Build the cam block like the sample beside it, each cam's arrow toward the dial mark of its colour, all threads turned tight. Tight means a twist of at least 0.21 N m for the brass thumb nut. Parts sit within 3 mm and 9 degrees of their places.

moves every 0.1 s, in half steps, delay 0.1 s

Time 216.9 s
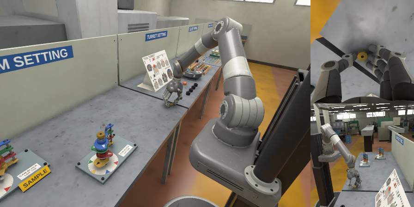C530 R541647519493600498403493476028t500474675i530525677m500525678r470523677e581514454

R491458489500494500500m500492499r500498500
R470452458500480500500m500491498
R446458426500464500500i500499500m500490498r500498500
R435462412500456500500i500498500
R432462408500456500500i500499500
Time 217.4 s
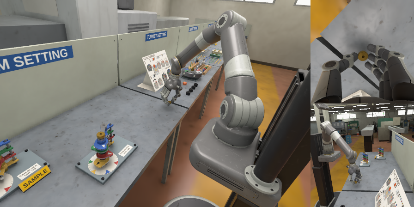C530 R535638510493600498408493461027t500476675i530522677m500527679r470519677e580506447

R432462408499456498500
R431462407499454498500t500505499
R431464410498454501500
R432462408498456501500r500501500
R432462408497456500500t500505499e484478469
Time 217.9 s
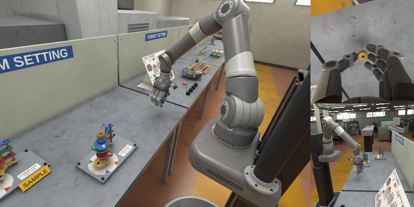C530 R516628484495600496433494426027t500476675i530521677m500526679r470518677e575495436

R432462408499454498500t500504499i500501500m500493498e484482472
R431464410500454500500
R432464408498456501500
R431462407497456500500t500504499m500492498
R431462410497456500500
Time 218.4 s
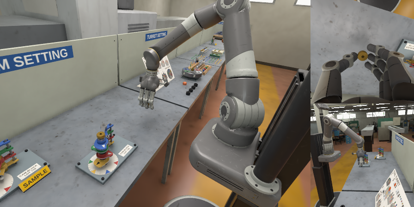C530 R497618458498600494471494405028t500475675i530522677m500526679r470519677e569489427

R432464411498456501500
R432464408500456500500
R434462407500454500500
R432462408498454501500
R431462410498456501500t500504499m500493498
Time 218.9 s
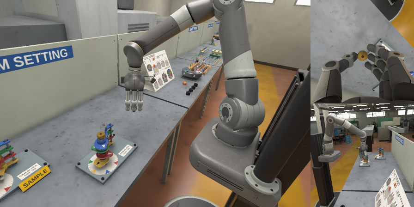C530 R478607433501600494514494401028t500475676i530522677m500526679r470519677e561487421

R432464408499456498500r500501500
R432464408499456498500
R432466408500456500500
R436478413498458501500
R442494421498462501500
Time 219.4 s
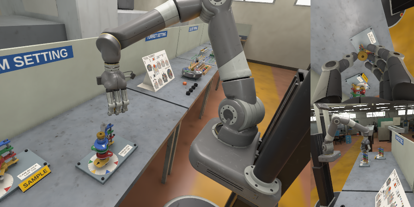C530 R460597408504600495554493416028t500475676i530522677m500526679r470520677e548490418

R462520451500476500500e455526507
R485536481500490500500
R498526497
R503508500500500503500
hold
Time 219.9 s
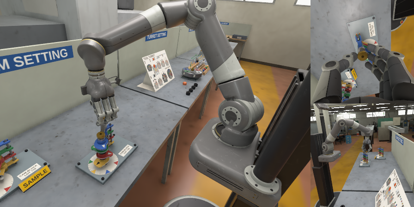C530 R451601396506600495569493428028t500475676i530522677m500526679r470520677e537496419

hold
hold
hold
R498502501499488498500
R497506502499474498500
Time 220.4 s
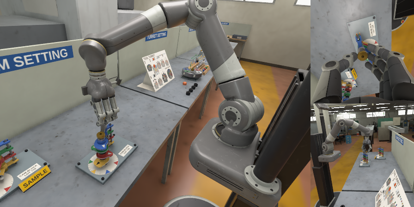C530 R451602396505600495570493428028t500475676i530522677m500526679r470520677e537496419

R497512502497468500500
R498512501498466501500
R500510500500468500500
R500510500502476499500
R499510498500486500500
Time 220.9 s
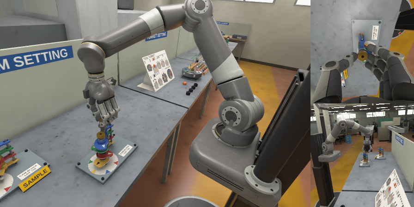C530 R451604396507600496587492451028t500475676i530522677m500526679r470520677e535499422

R500508500500494500500
hold
R500504500
hold
hold
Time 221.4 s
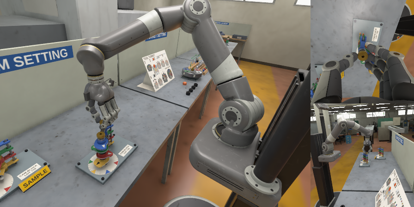C530 R451606396507600496590492457027t500475675i530522677m500526678r470520677e534500422

R501504502500544500500
R501504502500588500500e509478473
R501502502500602500500
R501502502500604500500
R501504502500606500500
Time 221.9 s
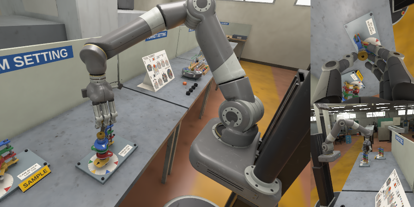C530 R451606396504600493549492413027t500475675i530522677m500526678r470520677e536496418

R503502500500606500500
R503502500498604501500
R503502500498602501500m500492498r500499500
R502502499500600500500
R502502499500596500500
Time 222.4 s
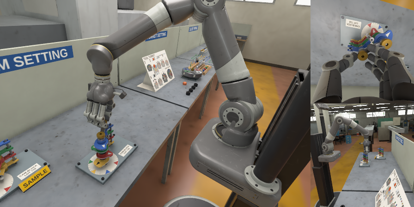C530 R451606397496600493455492411027t500475675i530522677m500526678r470520677e540490409

R502502499500594500500
R500502497500594500500
R500502497500594500500
R500502497500594500500
R500502497501594502500
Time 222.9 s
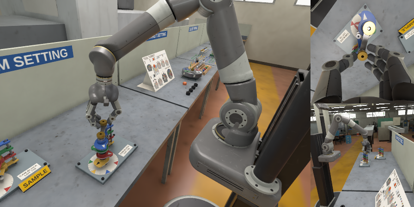C530 R452606397492600499402492481027t500475676i530522677m500525678r470519677e541485399

R498502497501594502500
R498502497500594500500
R498502497500594500500
R498502497500594500500
R496502498501596502500
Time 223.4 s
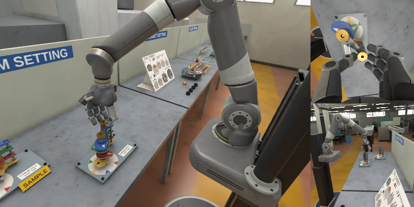C530 R452606396494600505425492565027t500474676i530522677m500525678r470519677e539484391

R496502498501598502500
R496502498500600500500
R494502499500602500500
R494502499500606500500
R494502499500608500500
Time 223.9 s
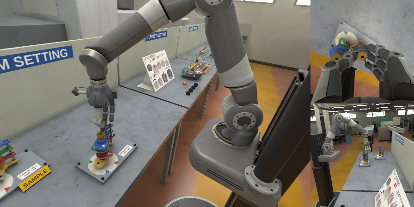C530 R451606396501600508510492599027t500474676i530522677m500525678r470519677e535485385

R494502502500610500500e481510492
R494502502500612500500
R497502502502612499500
R497502502502612499500t500504499m500494498
R497502502500612500500t500501500m500498500
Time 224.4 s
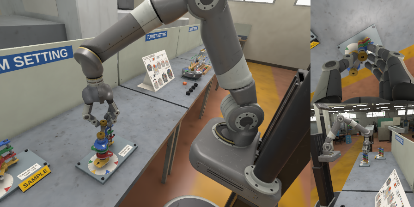C530 R451606396508600503592492539027t500475676i530522677m500525678r470519677e530488382

R500502503498602501500t500499500i500501500m500501500r500501500
R501502502499526506500t500497500i500502500m500501500r500502500
R502502499502436509500t500496500i500504500m500502500r500504500
R504500499500398510500t500495500i500505500m500503500r500505500
R504500502497394510500m500503500
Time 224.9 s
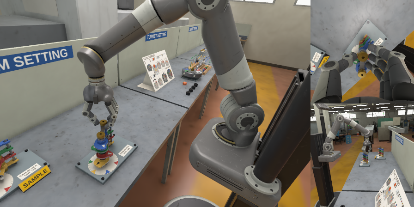C530 R451607396504600501598496521033t500472676i530524677m500528679r470522677e531487380

R502500503496396505500m500501499r500505500
R501500502498396501500i500502501r500505501
R497500500500396500500t500499500i500502501e505500526
R499500498500396500500
R501500502500396500500
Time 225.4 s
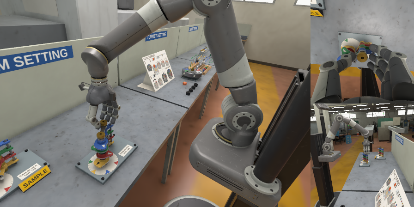C530 R451607396500600500535500594037t500469676i530528678m500530678r470528678e534486386

R500500500500396500500i500501500r500501500
R500500500500394500500
R500500500499396498500
R500500500499396498500
R500500500500396500500
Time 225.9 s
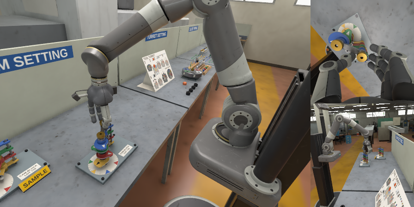C530 R451607396500600500439500580038t500469676i530529678m500530678r470529678e535486392

R500500500500396500500
R500500500500394500500
R500500500500396500500
R501500502500396500500e503506530
R503500500500396500500
